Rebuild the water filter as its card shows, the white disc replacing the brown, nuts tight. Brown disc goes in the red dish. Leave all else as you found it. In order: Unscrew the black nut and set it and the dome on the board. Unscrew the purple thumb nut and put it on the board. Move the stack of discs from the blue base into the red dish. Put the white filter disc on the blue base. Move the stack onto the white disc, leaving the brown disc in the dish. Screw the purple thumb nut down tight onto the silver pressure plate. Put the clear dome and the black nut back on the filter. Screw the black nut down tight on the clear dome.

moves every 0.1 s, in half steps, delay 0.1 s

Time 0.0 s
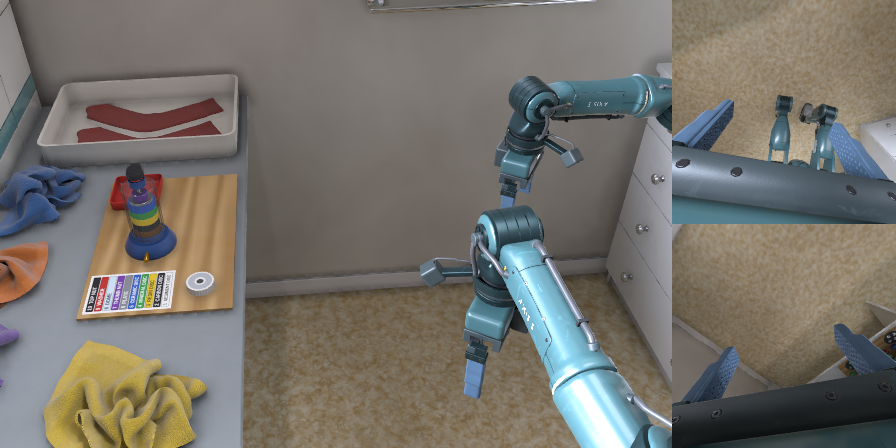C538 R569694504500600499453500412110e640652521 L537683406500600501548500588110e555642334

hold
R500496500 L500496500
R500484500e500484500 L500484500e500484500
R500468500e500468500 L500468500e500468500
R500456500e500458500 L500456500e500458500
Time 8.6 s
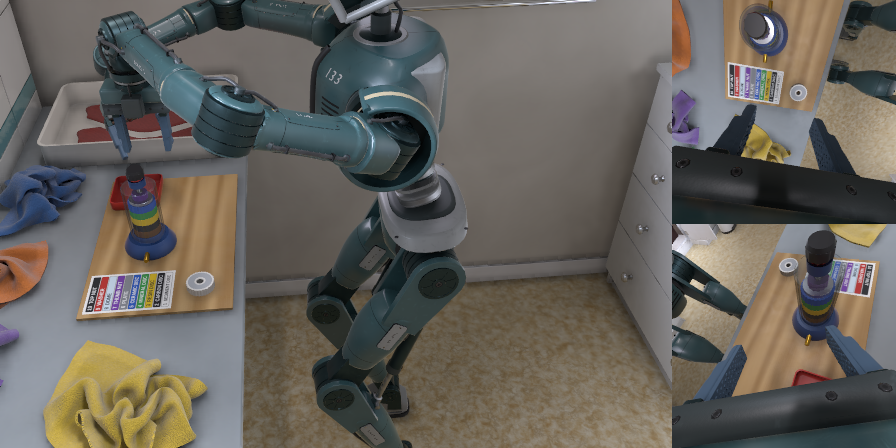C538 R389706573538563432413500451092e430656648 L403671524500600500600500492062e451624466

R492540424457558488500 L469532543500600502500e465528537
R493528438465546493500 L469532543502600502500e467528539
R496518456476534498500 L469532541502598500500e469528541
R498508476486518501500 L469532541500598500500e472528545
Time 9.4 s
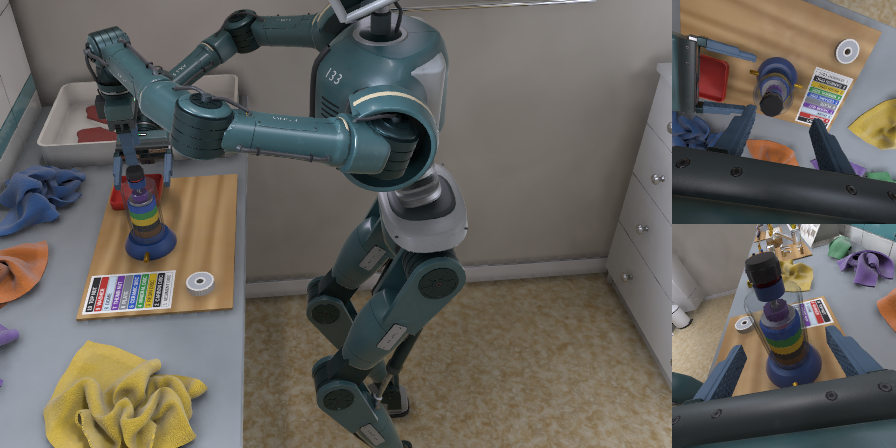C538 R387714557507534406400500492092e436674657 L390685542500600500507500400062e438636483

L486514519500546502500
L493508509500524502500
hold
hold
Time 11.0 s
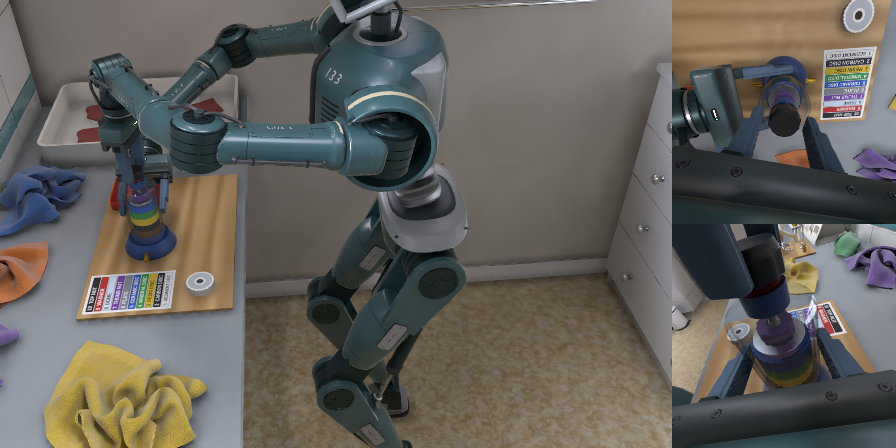C538 R389720542508534406400500492071e432679647 L388699545500600500478500402042e435645487

L500500500500456500492e502490502
R502500500500500500492e498494500 L500500500500416500500
Re498492500 L500500500500396500492
L500498500500392500500
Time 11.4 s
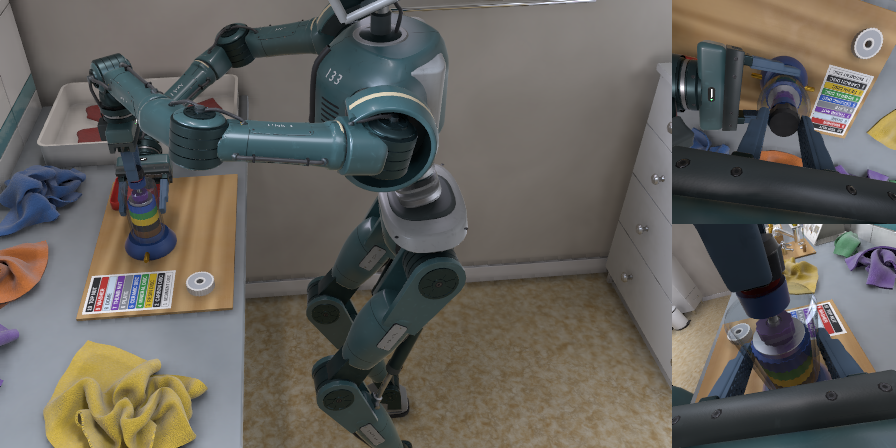C538 R389720542508534406400500492070e432678647 L388699545500600500518500402034e435644487

L500498500500390500492
L500498500500390500500e502488502
L500498500500392500500
L500498500498392500500e502488504
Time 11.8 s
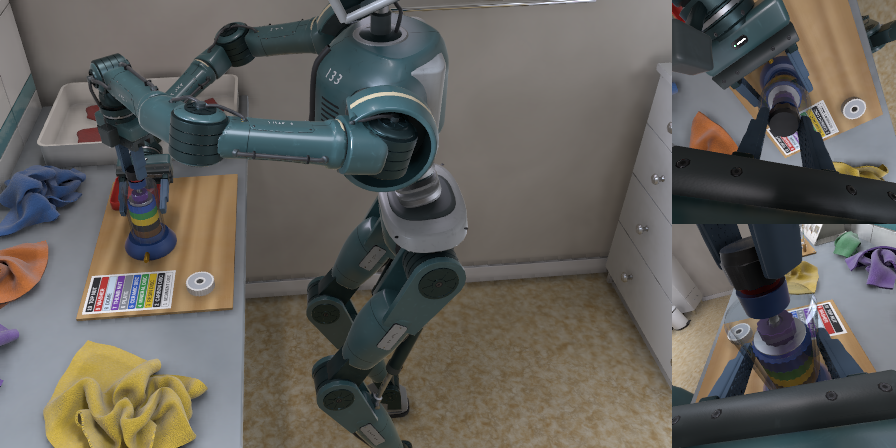C538 R389720542508534406400500492070e432678647 L388699545500600500583500444034e436642487

L500498500498392500500
L500498500498390500500e502486506
L500498500500390500500
L500498500500392500500e504480506
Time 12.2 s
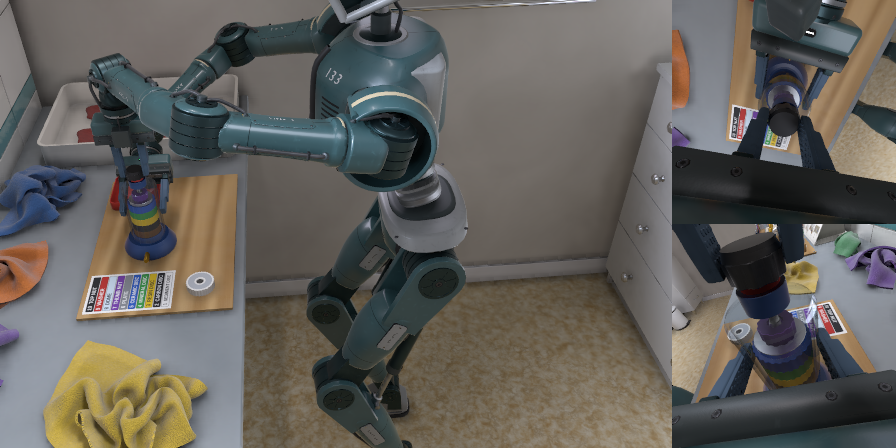C538 R389720542508534406400500492070e432678647 L388699545500600500598500520034e436640488

L500498500498392500500
L500498500498392500500
L500498500500392500500e502486506
L500498500498392500500
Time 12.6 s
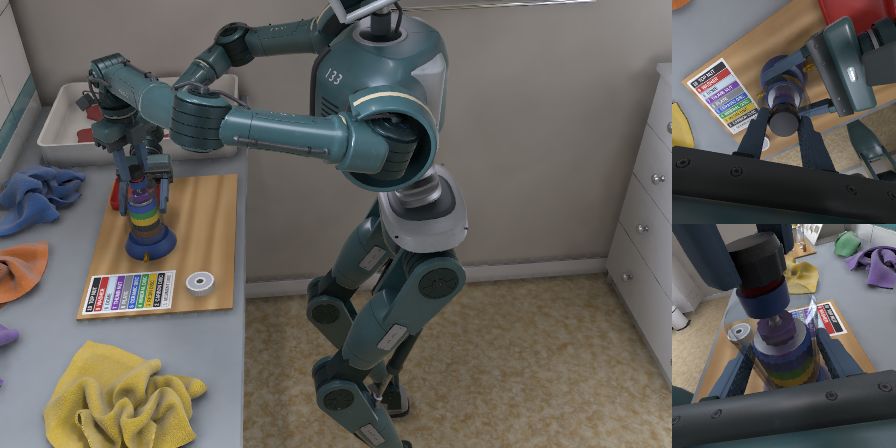C538 R389720542508534406400500492070e432678647 L388699545500600500555500583034e437637489

L498498500498390500500
L498498498498392500500e505482508
L500498498498390502500
L500498498498392500500
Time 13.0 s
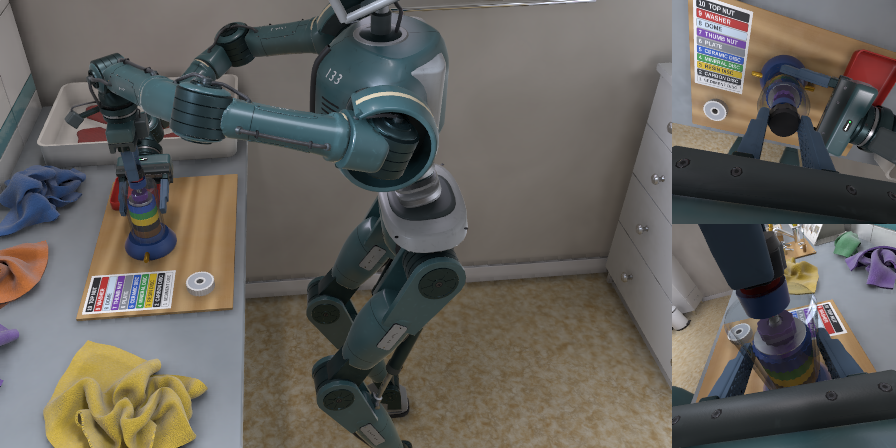C538 R389720542508534406400500492070e432678647 L388699545500600501479499598034e437634490

L498498498498392500500e507480511
L500498498498392500500
L500498498498390500500
L498498498498390500500e507478515
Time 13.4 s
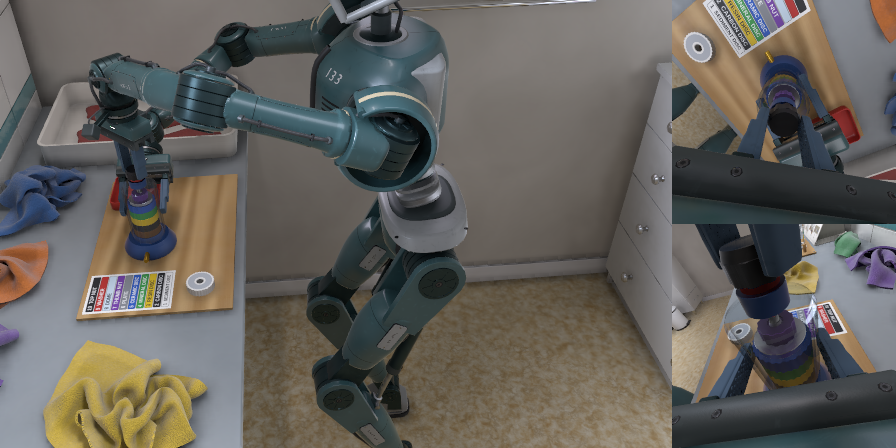C538 R389720542508534406400500492070e432678647 L388698545500600501416499554034e439630491

L500498498498390500500
L500498498498398500500
L500498498498436500500
hold
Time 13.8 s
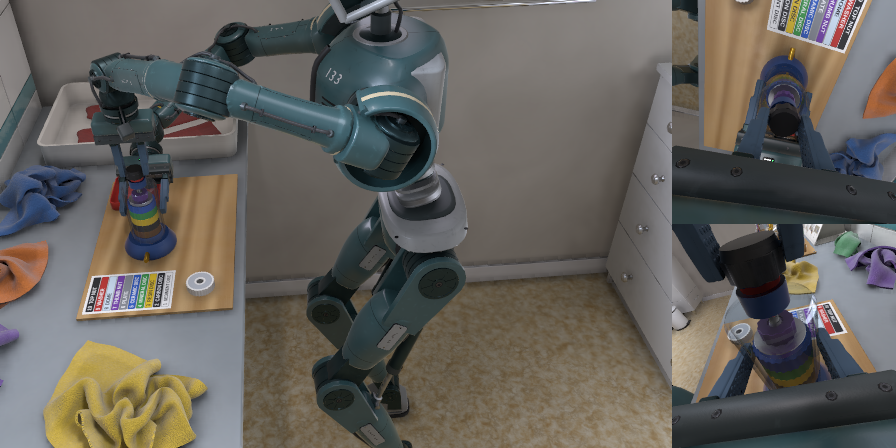C538 R389720542508534406400500492070e432678647 L388698545500600500401500483034e440626494

L500500498500496500500
hold
hold
L500500498498546498511e498504500
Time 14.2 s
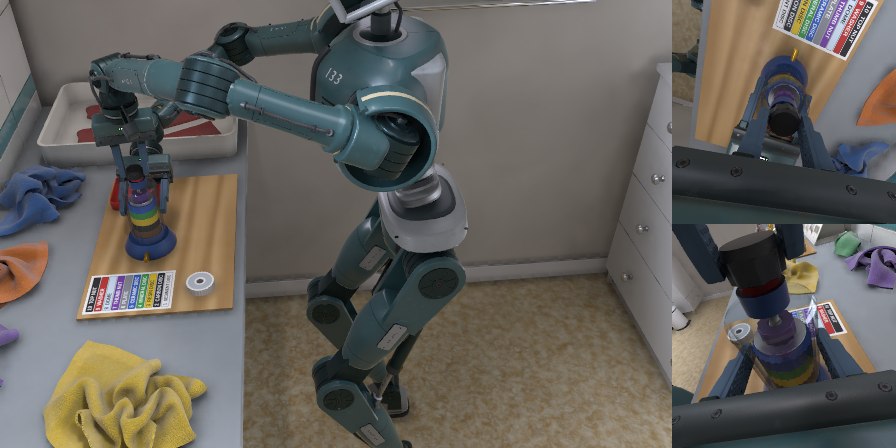C538 R389720542508534406400500492070e432678647 L388698545500600500402500478034e440626494

L500500498500592498500
L500500500500612500500e493518489
L500500500500612500500
L500500502500612500500e495518490
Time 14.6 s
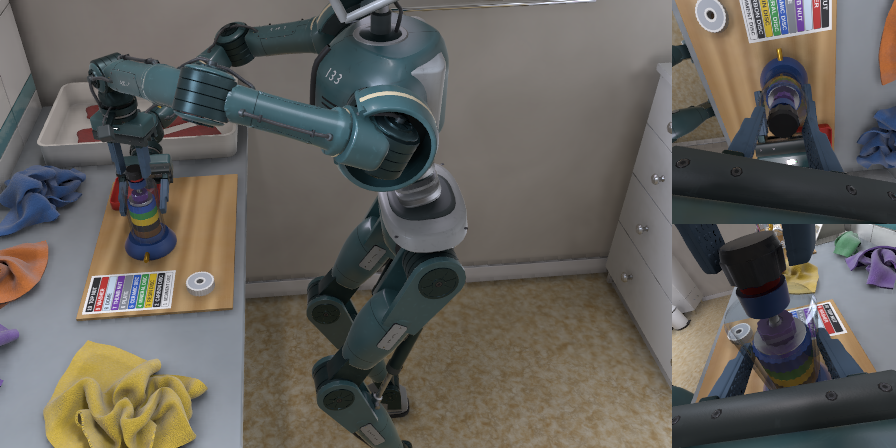C538 R389720542508534406400500492070e432678647 L388698545500600500408500539045e439628492

L500500500500612500500
L500500500500612500500e495516492
L500502500500612498500
L500500500500610498500e496516494
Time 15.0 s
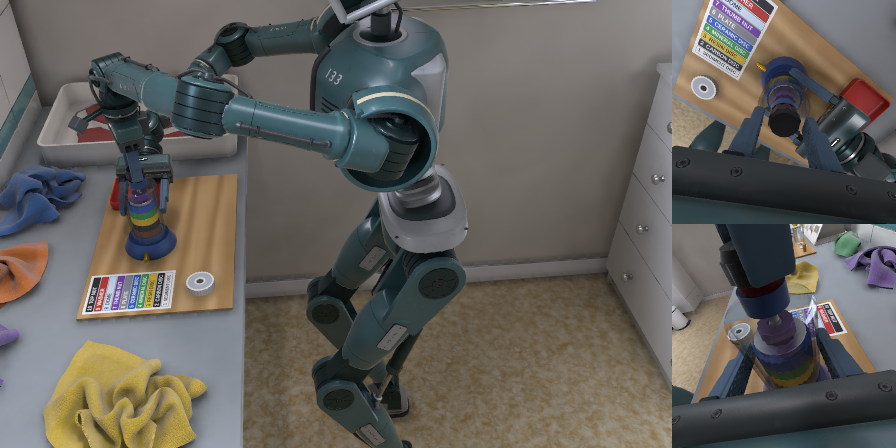C538 R389720542508534406400500492070e432678647 L388698545499600500466500594045e438632490

L500500500500612498500
L500500500502612500500e496512494
L500502500502612500500
L500500500500612500500
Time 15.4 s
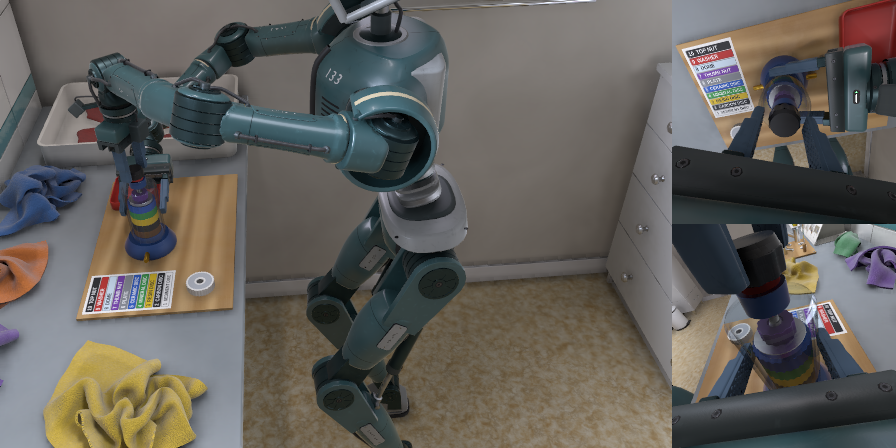C538 R389720542508534406400500492070e432678647 L388698545500600500544500590045e437636489

L500500500500612500500e498512496
L500500500500612500500
L500500500500612500500
L500500502500612500500e498512498
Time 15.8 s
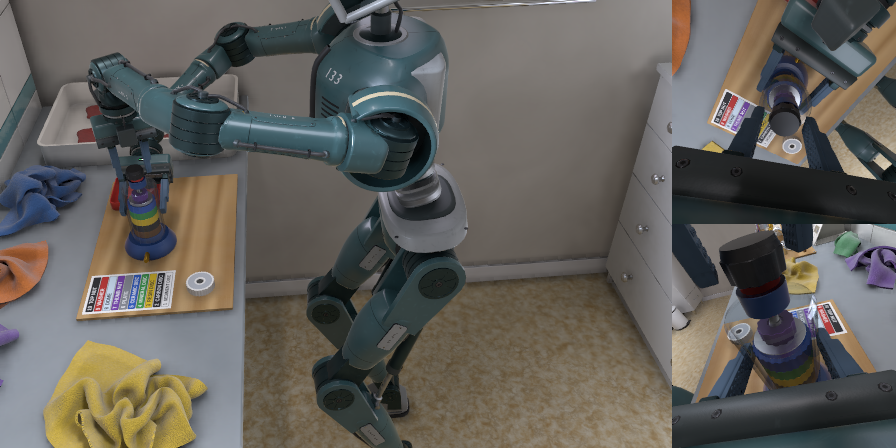C538 R389720542508534406400500492070e432678647 L388698545500600500596500529045e436638488

L500500500500612500500
L500500500500610500500e498508498
L500500500500610500500
L500500500500612500500
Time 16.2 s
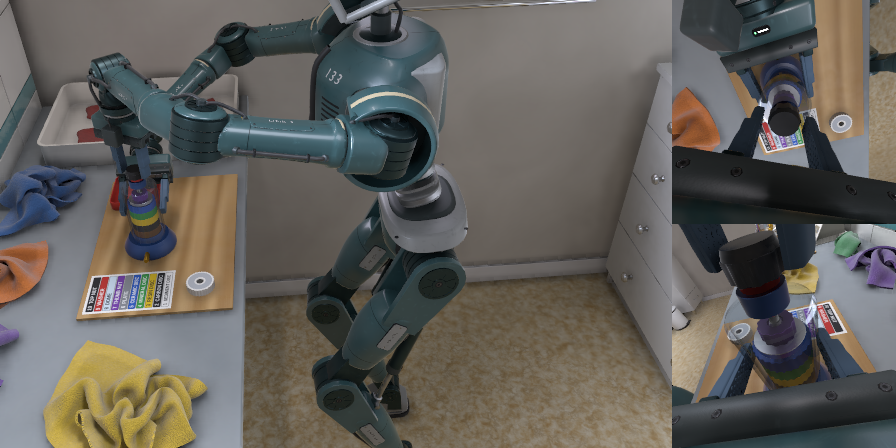C538 R389720542508534406400500492070e432678647 L388698545500600500587500451045e436641487

L500500500500612500500e498506500
L500500500500612498500
L500500500500612500500
L500502500502612500500e498508498
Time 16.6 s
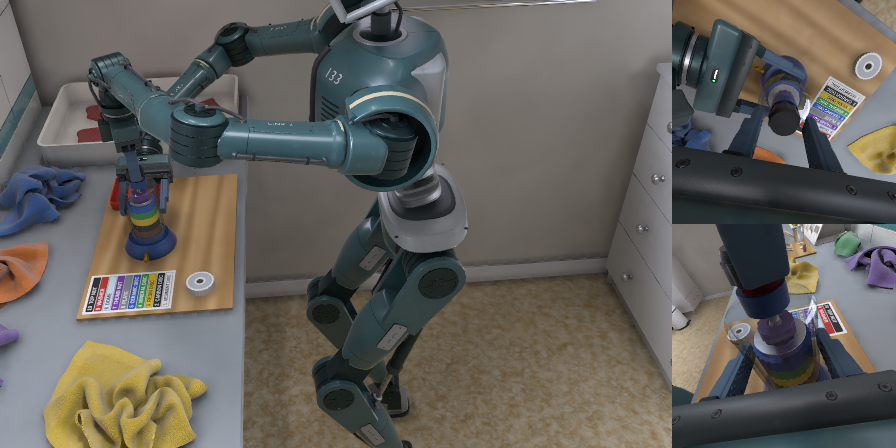C538 R389720542508534406400500492070e432678647 L388698545500600500523500403045e435643487

L500500500502604500460
L500498500500560500460
L500500500500506500460
L500500500500450500500
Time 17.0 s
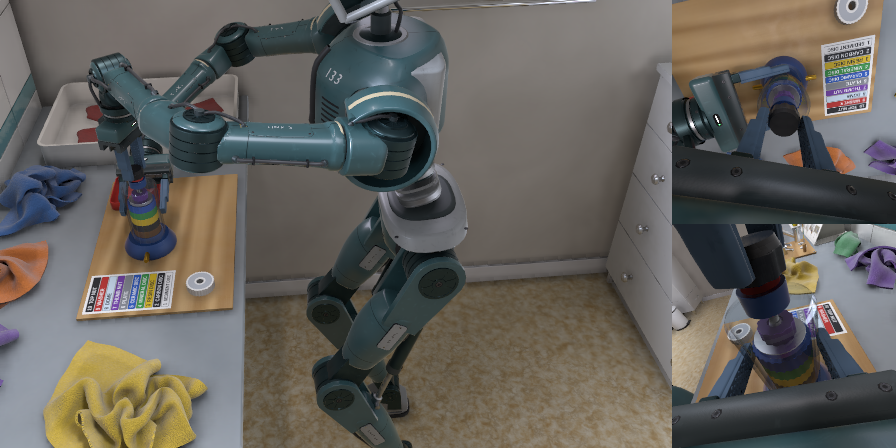C538 R389720542508534406400500492070e432678647 L388698545500600500468500405034e435645487

L500500500500410500500e502492500
L500500500500390500500
L500500500498386500500
L500500500498388500500e502488504
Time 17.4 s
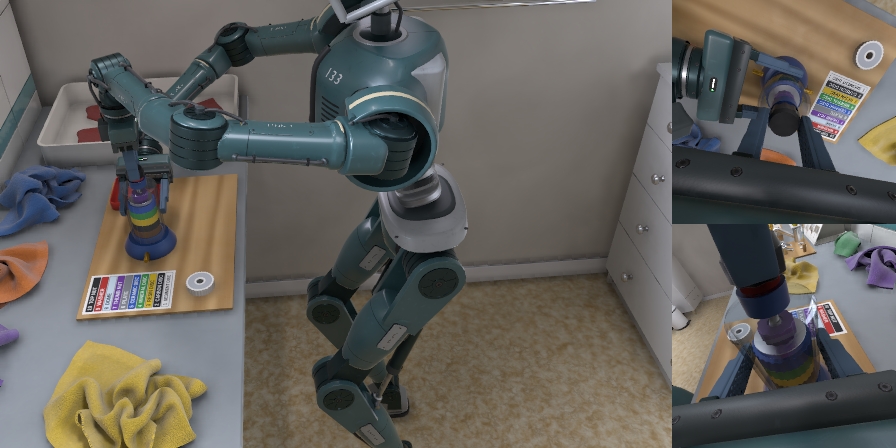C538 R389720542508534406400500492070e432678647 L388698545500600500531500405034e435644487

L500500500498388500500
L500500500498386500500e502488504
L500500500500386500500
L500500500500388500500e502484504
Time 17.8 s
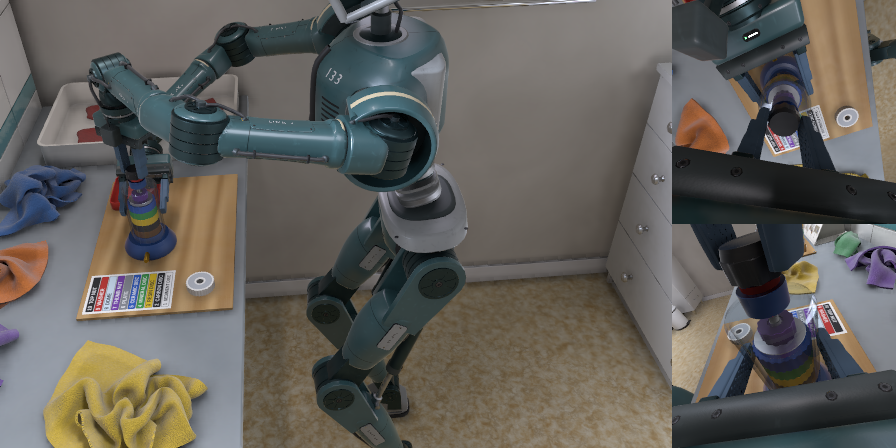C538 R389720542508534406400500492070e432678647 L388698545500600500591500458034e436642487

L500500500500388500500
L500500500500388500500
L500500500500386500500e502486506
L500500500500386500500
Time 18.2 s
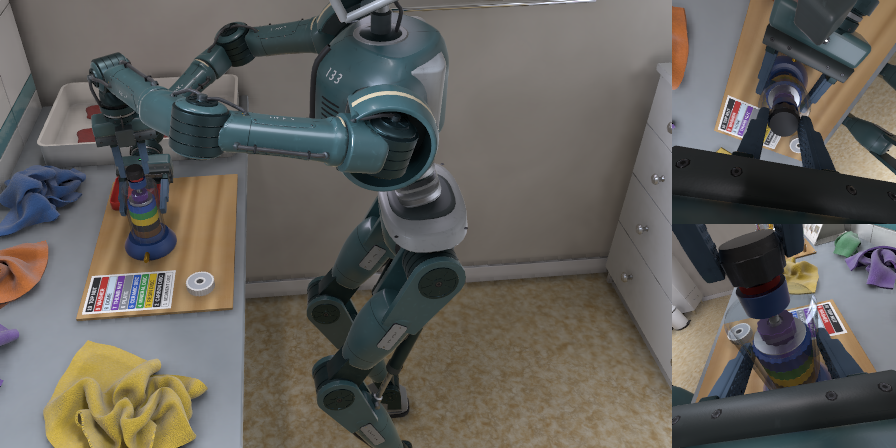C538 R389720542508534406400500492070e432678647 L388698545500600500593500537034e436639487

L500500500500386500500e504482506
L500500500498388500500
L500500500498388500500
L498500500500388500500e505484508
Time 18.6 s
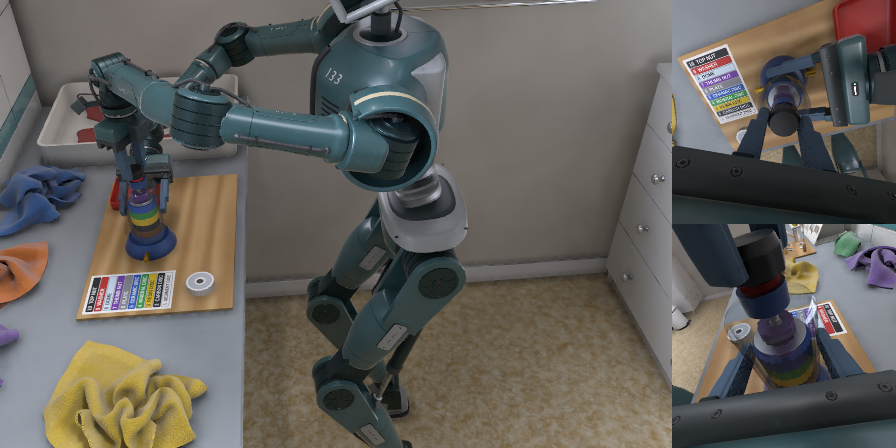C538 R389720542508534406400500492070e432678647 L388698545500600500536500593034e437636489

L498500498500388500500
L498500498498386500500
L498500498498386500500e505482510
L500500498498388500500
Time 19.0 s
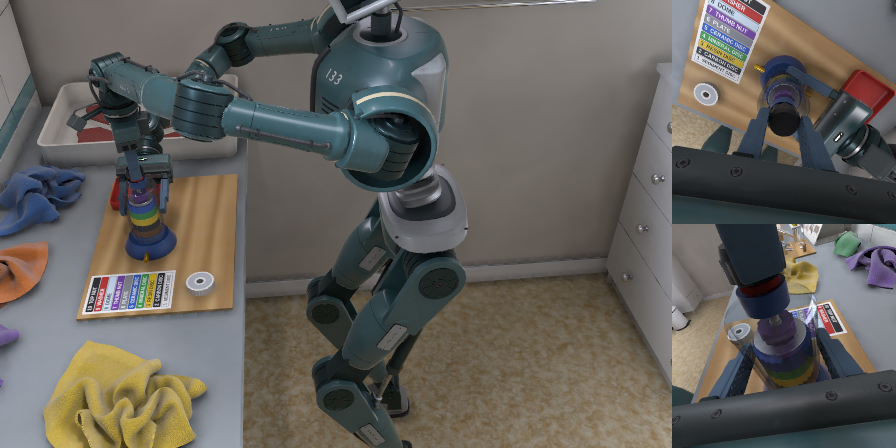C538 R389720542508534406400500492070e432678647 L388698545500600500456500590034e438633490

L500500498498388500500e507476513
L498500498498386500500
L500500498498386500500
L500500498498388500500e507482513
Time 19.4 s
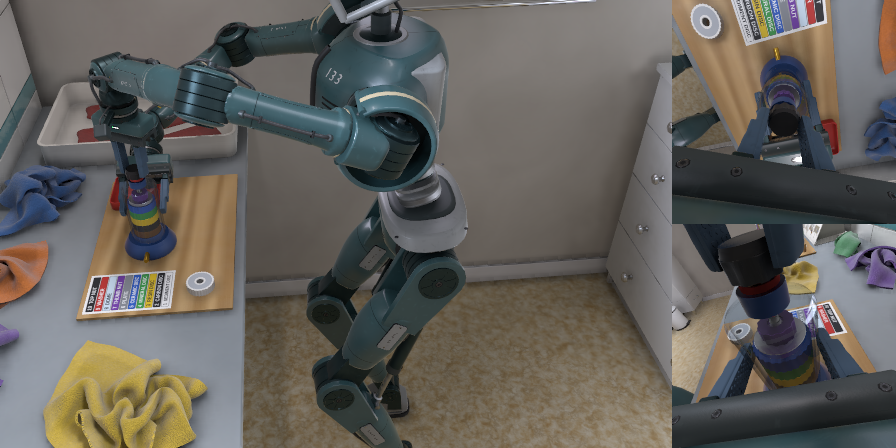C538 R389720542507534406400500492070e432678647 L388698545500600500404500529034e439629492

L500500498500396500500
L500500498500434500500
L500500498500474500500
hold
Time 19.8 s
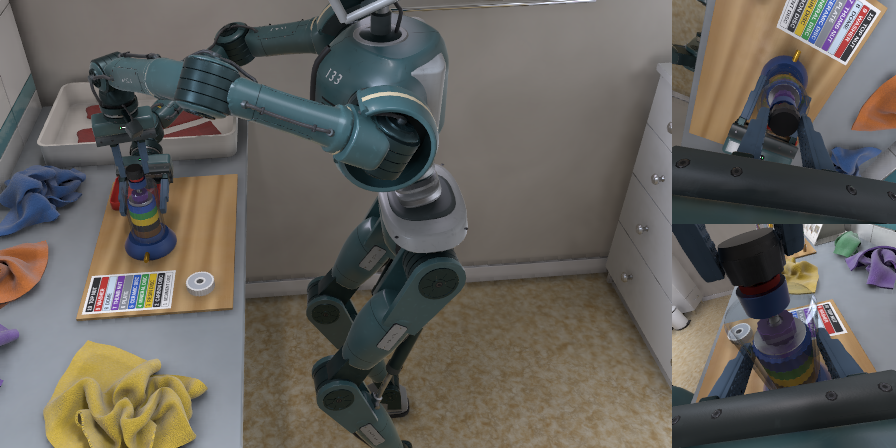C538 R389720542508534406400500492070e432678647 L388698545500600500405500470034e440626494

hold
L500500498500546500511e498504498
L500500498500592498500
L500500500500614498500
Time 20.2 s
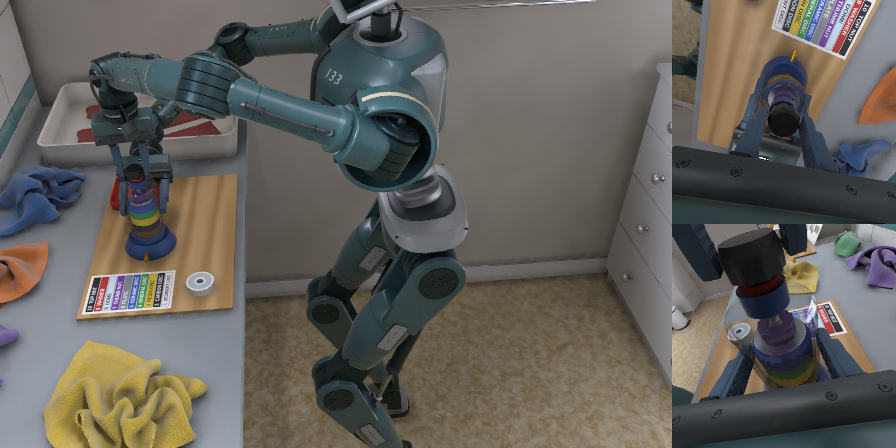C538 R389720542508534406400500492070e432678647 L388698545500600500400500490042e440626494

L500500500500614500500e493518489
L500500500500614500500
L500500500500614500500
L500500500500612500500e495516490
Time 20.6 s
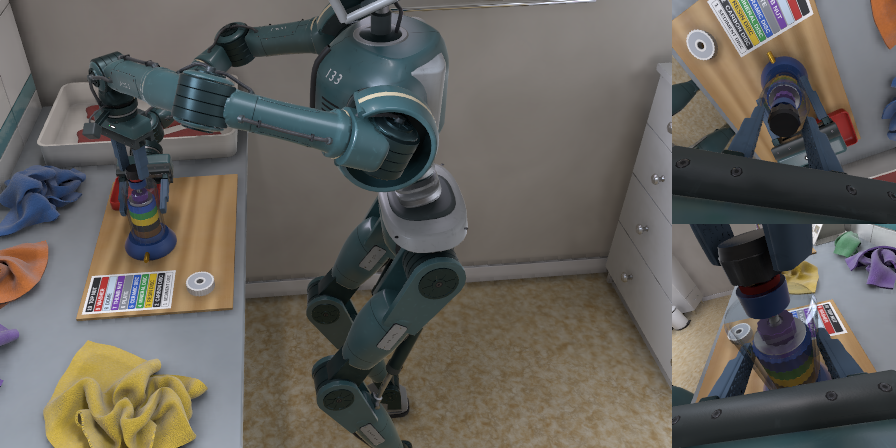C538 R389720542508534406400500492070e432678647 L388698545500600500426500567045e439630491

L500500500500614500500
L500500502500614500500e496514494
L500502500500614498500
L500500500500612498500e496514496
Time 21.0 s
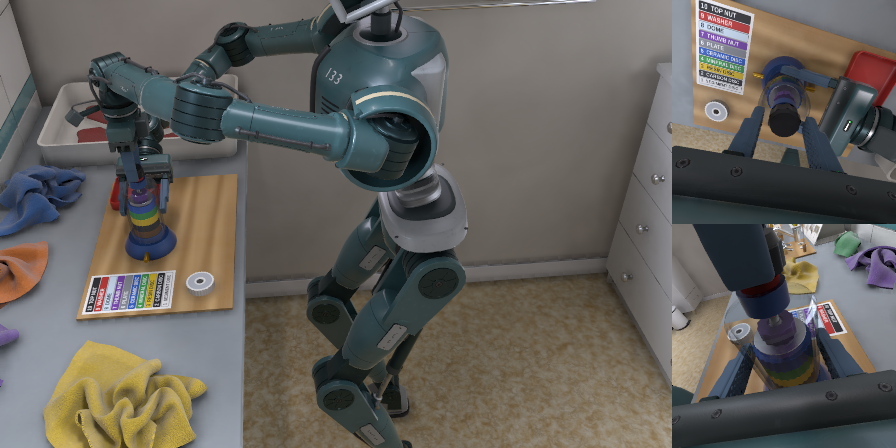C538 R389720542508534406400500492070e432678647 L388698545500600500499500600045e438634490

L500500500500612500500
L500498500502614500500e498512494
L500502500500614498500
L500500500500614500500
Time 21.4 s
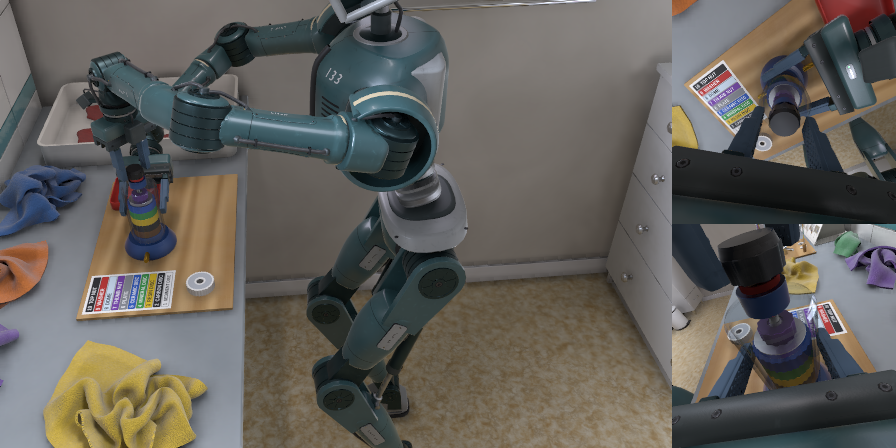C538 R389720542508534406400500492070e432678647 L388698545500600500573500568045e437637488

L500500502500614500500e500508496
L500500500500614500500
L500500502500614500500
L500500500500614500500e498512496
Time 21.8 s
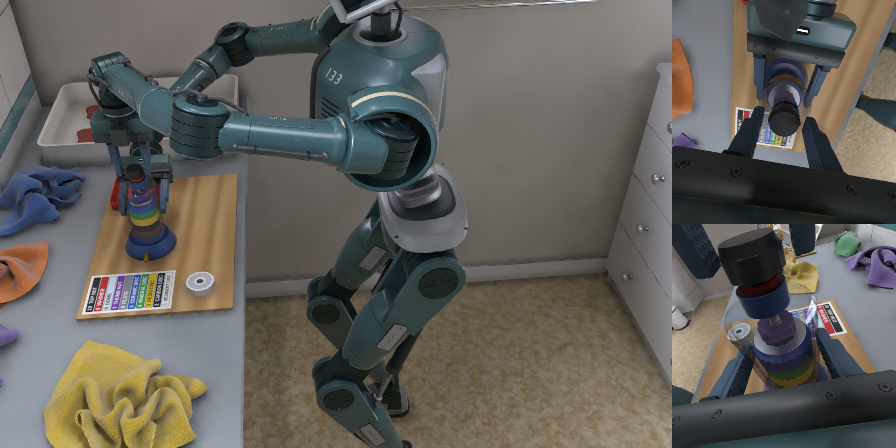C538 R389720542508534406400500492070e432678647 L388698545500600500600500492045e436640488

L500500500500614500500
L500500500500612500500e498510498
L500502500500614498500
L500500500500614498500e500508498
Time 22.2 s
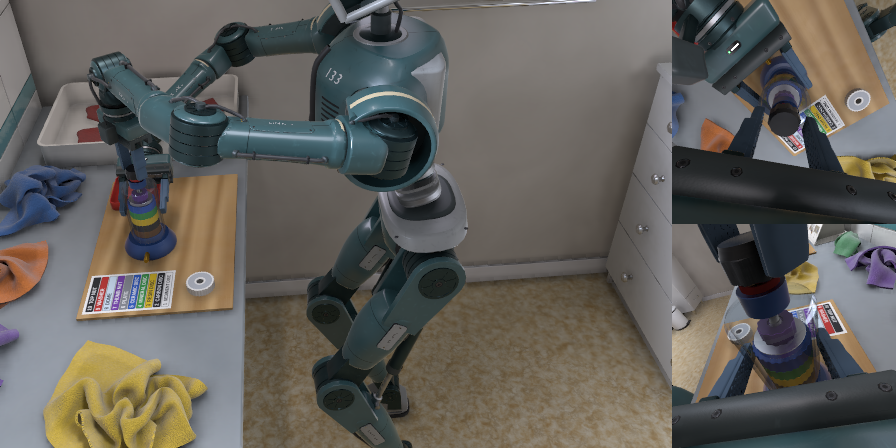C538 R389720542508534406400500492070e432678647 L388698545500600500562500421045e435642487

L500500500502614500500
L500498500502614500500e500508496
L500502500500604500460
L500500500500562500460
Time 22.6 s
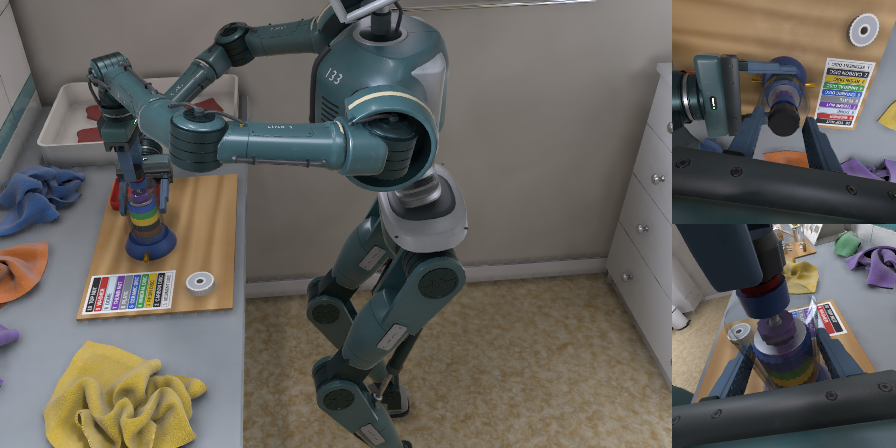C538 R389720542508534406400500492070e432678647 L388698545500600500484500401045e435645487

L500500500500508500460
L500500500500450500465e502492500
L500500500500408500500
L500500500500390500500e502488502
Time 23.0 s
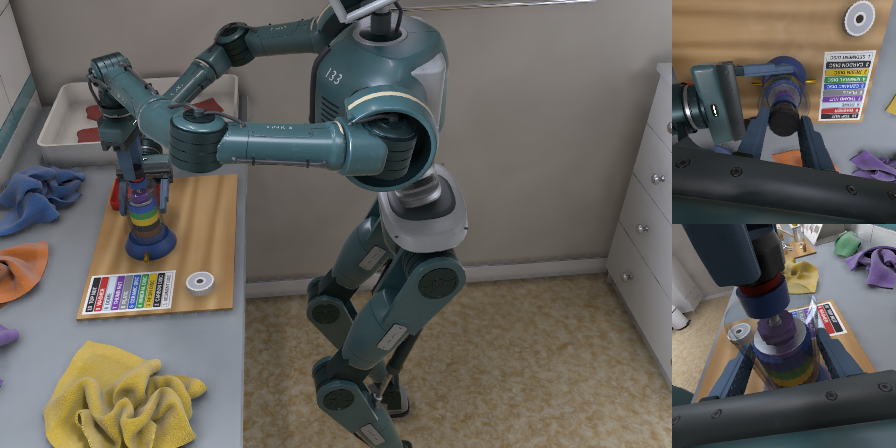C538 R389720542508534406400500492070e432678647 L388698545500600500491500400034e435645487

L500500500500388500500
L500500500498388500500
L500500500498386500500e502486504
L500500500498388500500
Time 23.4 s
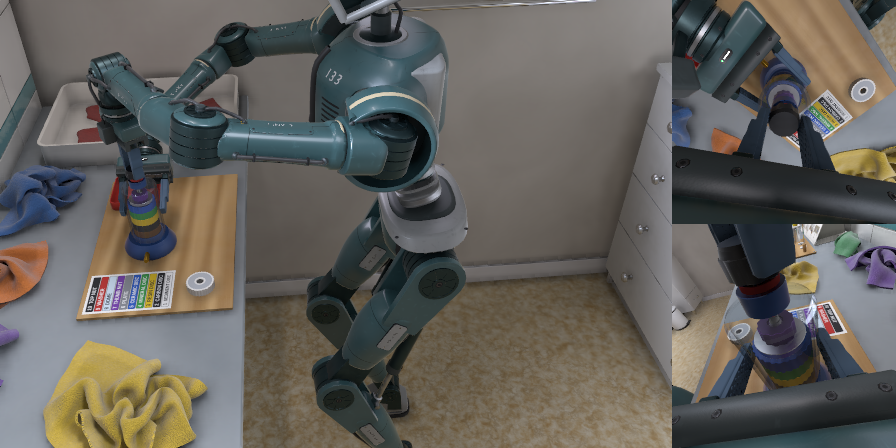C538 R389720542508534406400500492070e432678647 L388698545500600500567500425034e435643487

L500500500498388500500
L500500500498388500500e504484504
L500500500498386500500
L500500500498386500500
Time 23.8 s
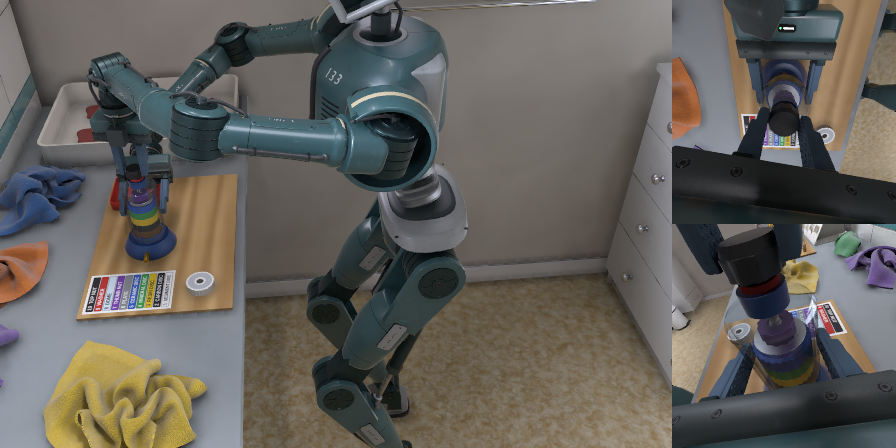C538 R389720542508534406400500492070e432678647 L388698545500600500600500498034e436640487

L500500500500388500500e501488506
L500500500500388500500
L500500500498388500500
L498500500498388500500e505484508
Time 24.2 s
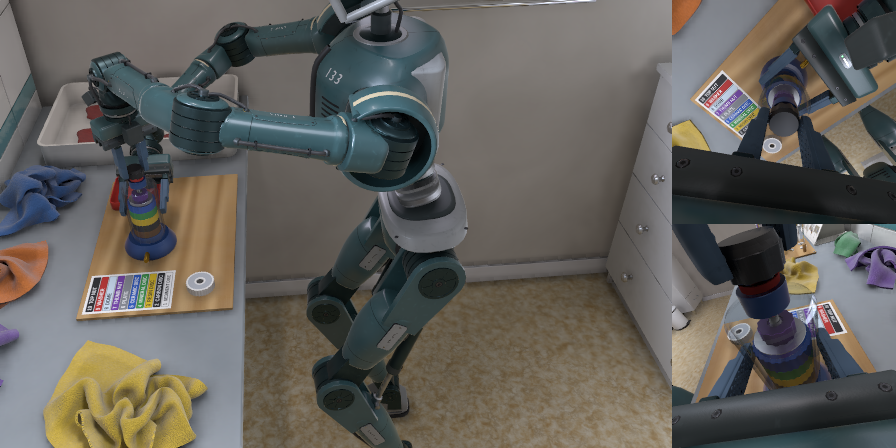C538 R389720542507534406400500492070e432678647 L388698545500600500570500572034e437638488

L498500500500388500500
L498500500500386500500e505482508
L498500500498386500500
L498500498498388500500
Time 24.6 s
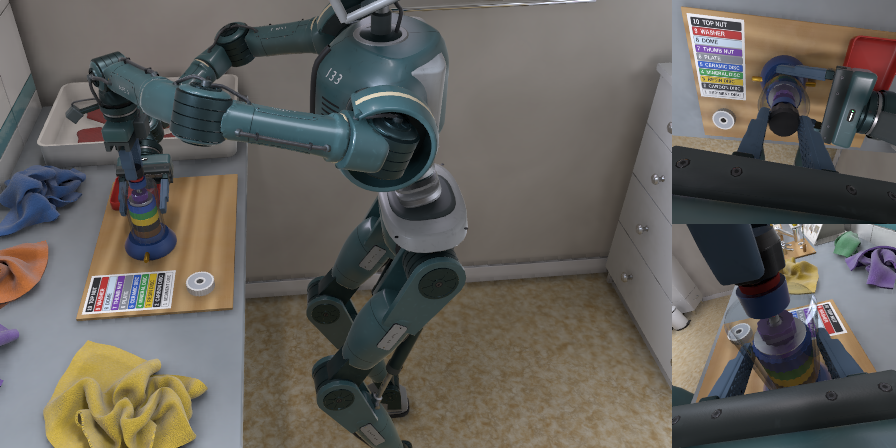C538 R389720542507534406400500492070e432678647 L388698545500600500495500600034e437635489

L498500498500388500500e505480510
L500500498498388500500
L500500498498386500500
L498500498498386500500e505484512
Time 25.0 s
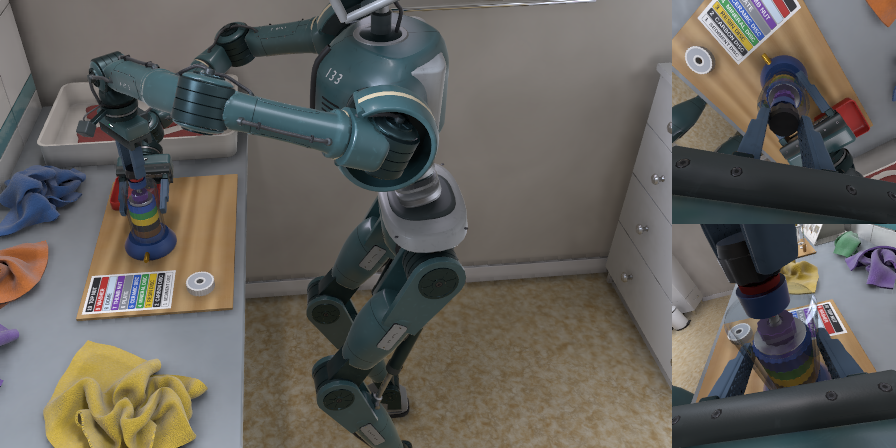C538 R389720542508534406400500492070e432678647 L388698545500600500424500565034e438631491

L498500498498386500500
L500500498498388500500e507478515
L500500498498396500500
L500500498498432500500
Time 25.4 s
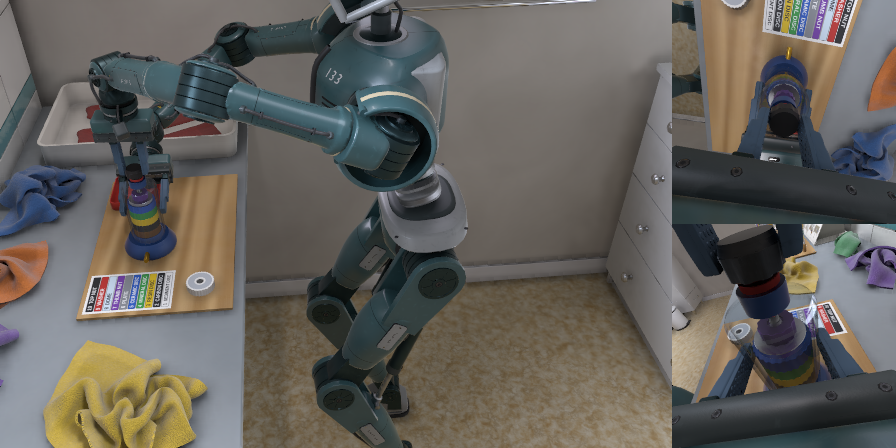C538 R389720542508534406400500492070e432678647 L388698545500600500401500489034e440627493

hold
hold
hold
L500500498500542498511e498506498
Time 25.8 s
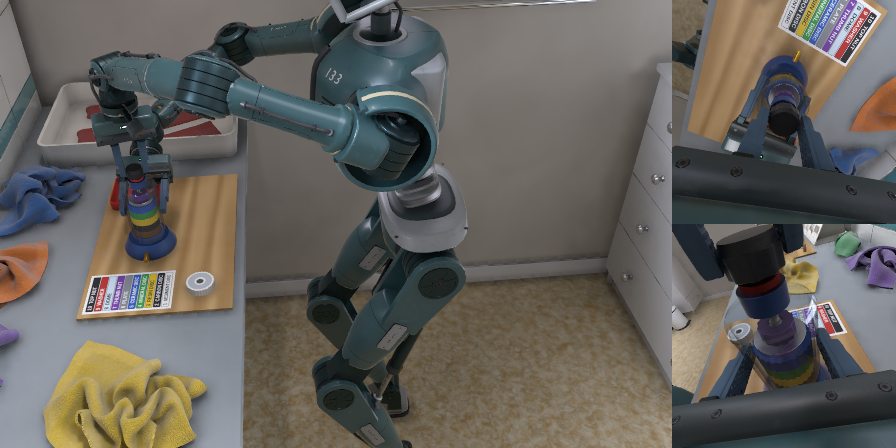C538 R389720542508534406400500492070e432678647 L388698545500600500405500469034e440626494

L500500498500584498500
L500500498500602500500
L500500500500604500500e493516493
L500500502500606500500
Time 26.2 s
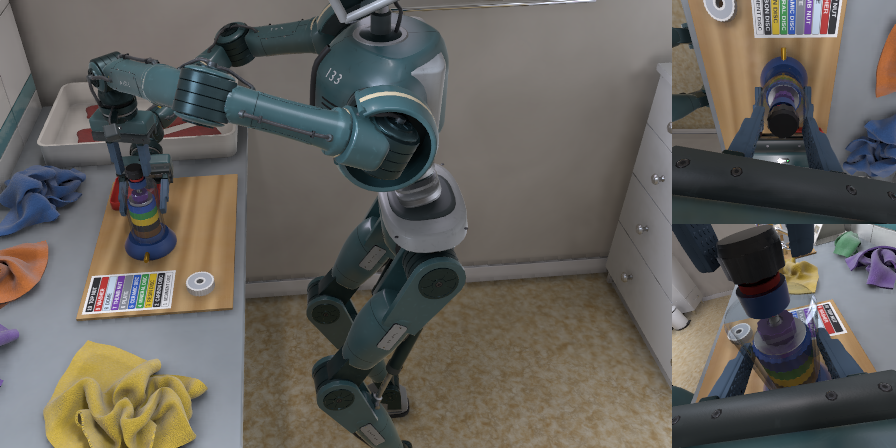C538 R389720542508534406400500492070e432678647 L388698545500600500403500526045e439628492

L500500502500604500500
L500500500500604500500e495514492
L500500500500604500500
L500500502500604500500
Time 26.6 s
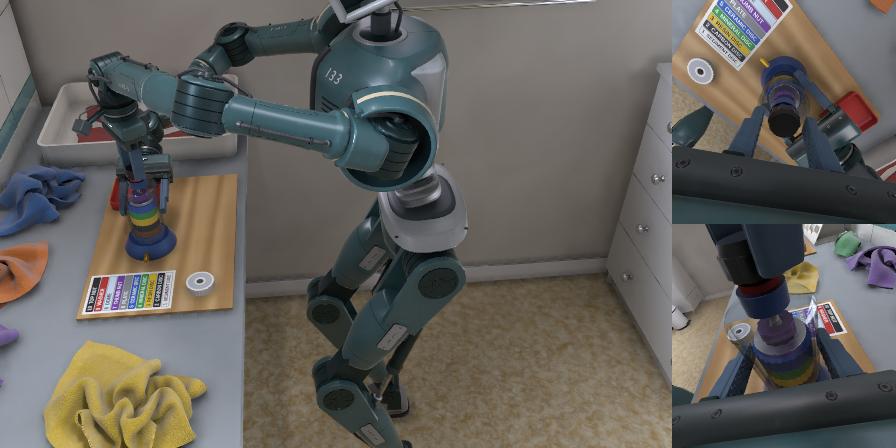C538 R389720542508534406400500492070e432678647 L388698545500600500448500585045e438632490

L500502500500604500500e496514496
L500500500500604500500
L500498500500604500500
L500500500500604498500e496514496
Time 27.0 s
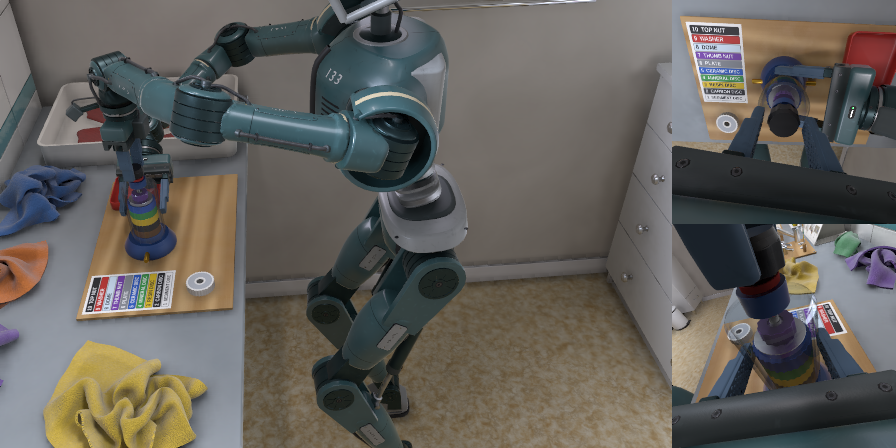C538 R389720542508534406400500492070e432678647 L388698545500600500521500598045e437635489

L500500500500604500500
L500500502500604500500
L500500500500604500500e498510498
L500500500500604500500
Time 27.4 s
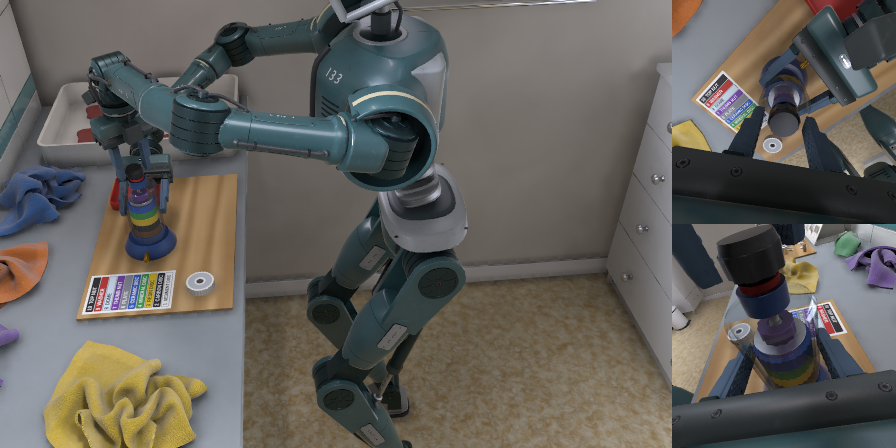C538 R389720542508534406400500492070e432678647 L388698545500600500582500557045e436638488

L500500500500604500500
L500502500500604498500e498512498
L500500500500604500500
L500500502500604500500
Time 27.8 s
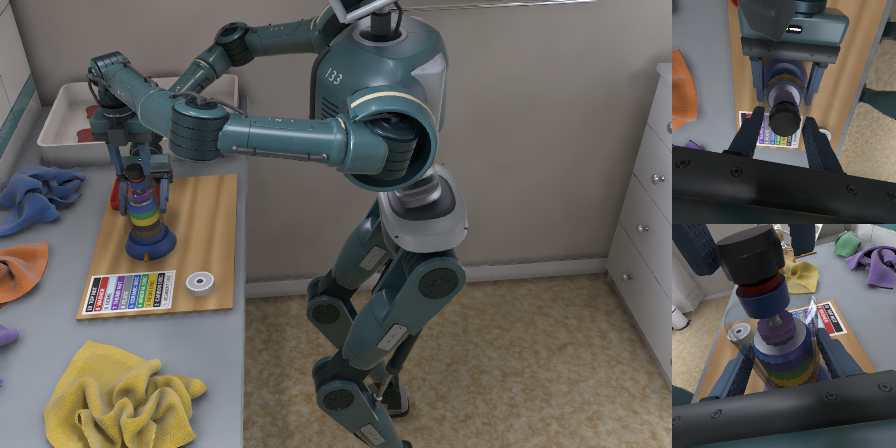C538 R389720542508534406400500492070e432678647 L388698545500600500599500484045e436640488

L500500500500596500460e498506500
L500500500500556500460
L500500500500506500460
L500500500500448500464
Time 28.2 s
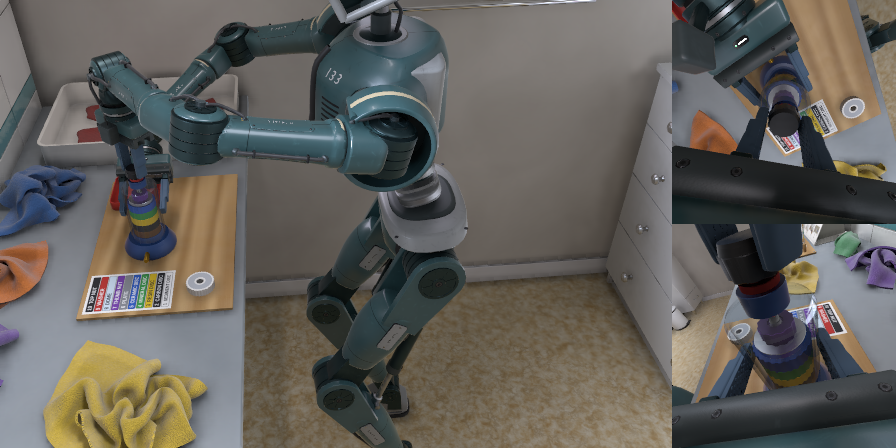C538 R389720542508534406400500492070e432678647 L388698545500600500578500437035e436642487

L500500500500408500500
L500500500500390500500e502486504
L500500500500386500500
L500500500500388500500
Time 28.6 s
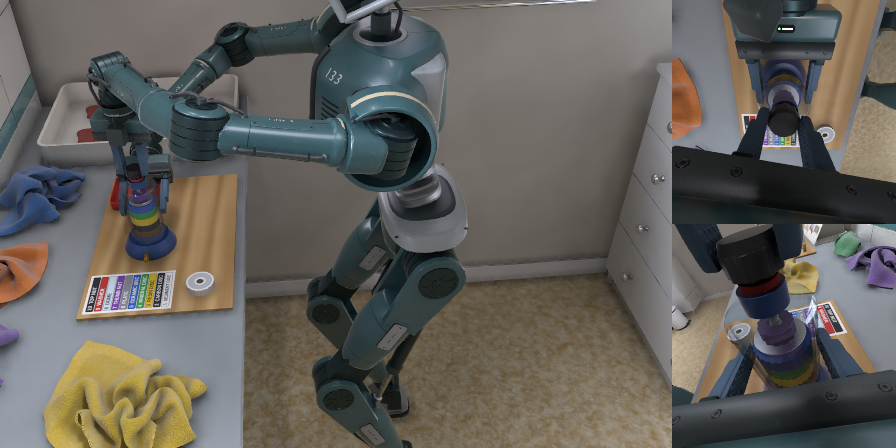C538 R389720542508534406400500492070e432678647 L388698545500600500600500496034e436641488

L500500500500388500500e502486504
L500500500498386500500
L500500500498386500500
L500500500498388500500e504484506
